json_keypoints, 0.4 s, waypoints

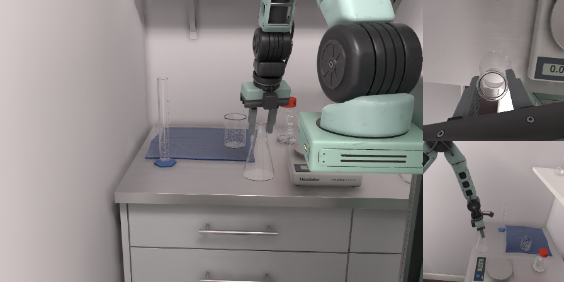R 361 -545 153, 7 -24 -97, -95 -30 0, 37. Camera 416 651 509, 5 -95 -31, -100 -6 0
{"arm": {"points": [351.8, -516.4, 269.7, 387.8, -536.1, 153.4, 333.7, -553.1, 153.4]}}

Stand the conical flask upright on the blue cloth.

{"arm": {"points": [437.2, -644.8, 274.4, 456.7, -670.6, 158.4, 437.9, -677.2, 158.5]}}
